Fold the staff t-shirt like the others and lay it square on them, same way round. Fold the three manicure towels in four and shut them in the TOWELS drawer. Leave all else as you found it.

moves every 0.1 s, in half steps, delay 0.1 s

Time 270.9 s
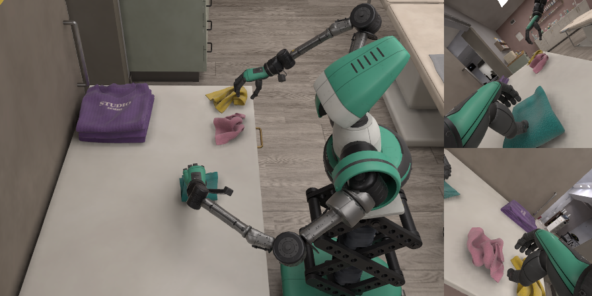C542 R526800665474597501403474500045t515517625i521577626m504577625r488577622l473580609e631713659 L482823564496588547507547412044t515482624i521424625m504424625r488423622l472422609e550799471

L499502535
L499502535
L496502534
L496500534
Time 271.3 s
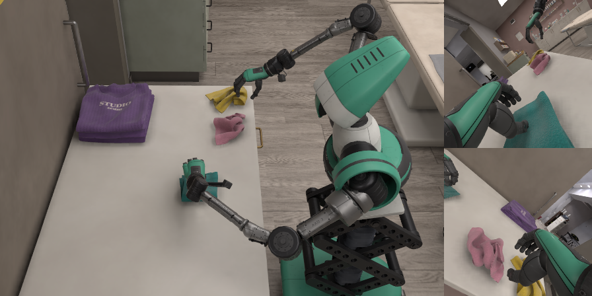C542 R526800665474597501403474500045t515517625i521577626m504577625r488577622l473580609e631713659 L481823572496588547507547412044t515482624i521424625m504424625r488423622l472422609e547800477

L499500535
L499500535
L499500535
L497498536e488492524
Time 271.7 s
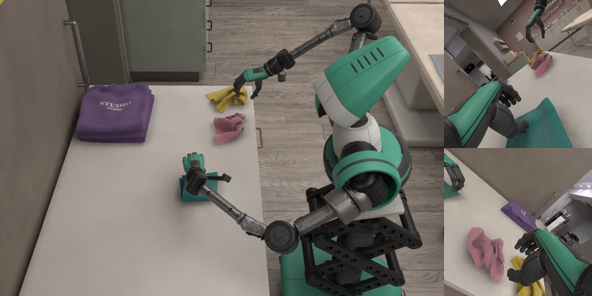C542 R526800665474597501403474500045t515517625i521577626m504577625r488577622l473580609e631713659 L481824580496588547507547412044t515482624i521424625m504424625r488423622l472422609e545800482

L496498534e488490524
L498496532
L498492525
L499480521
